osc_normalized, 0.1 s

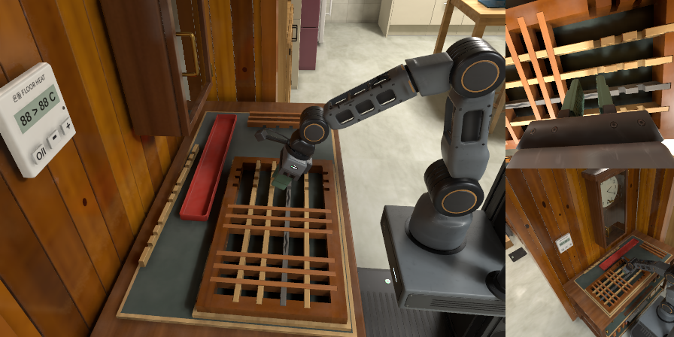R 492 -7 865, 42 0 -91, 0 -100 0, 24. Camera 455 761 1488, 11 -79 -61, -99 -12 -3

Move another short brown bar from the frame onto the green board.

[0.000, 0.113, -0.011, 0.000, 0.000, 0.000, 0.49]
